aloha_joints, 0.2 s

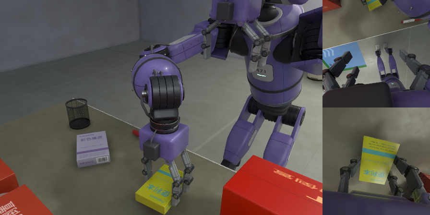R joints 109 30 -59 59 75 -97 42, 709 40 65, 1 0 -100, -15 99 0, 83. L joints 149 69 -84 108 123 -97 73, 484 69 327, 0 0 -100, 0 -100 0, 128. Torso joints 382. Camera 1090 379 530, -66 -60 -44, -67 75 -1
[2.598, 1.204, -1.462, 1.890, 2.145, -1.688, 1.270, 1.00, 1.910, 0.516, -1.032, 1.029, 1.315, -1.692, 0.734, 0.65, 0.382]

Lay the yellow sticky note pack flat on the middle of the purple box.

[2.599, 1.204, -1.462, 1.891, 2.145, -1.689, 1.271, 1.00, 1.869, 0.637, -1.008, 1.136, 1.342, -1.719, 0.573, 0.58, 0.382]
